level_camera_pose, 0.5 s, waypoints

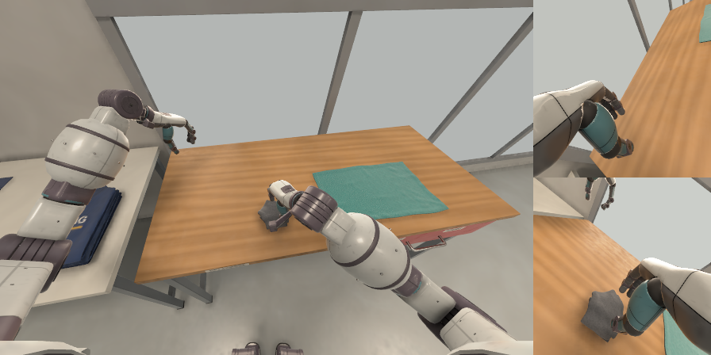R 42 561 353, -4 99 15, -33 -15 93, 56, tips 21 20 153, 30 96 155, 6 97 154. L -352 473 602, 1 100 1, -52 1 -85, 60, tips 21 -18 153, 30 -98 155, 6 -98 154. Base. Head 0 49. Camera 1499, 0 75 66, 100 0 0
R511640338496599515467485593056t500500500i500500500m500500500 L412618400501600501448501415060t500500500i500500500m500500500 B500500500 E500500

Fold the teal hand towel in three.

R537622375499600503494497600059t500499500i500501500m500501500 L412618401501600501448501415060
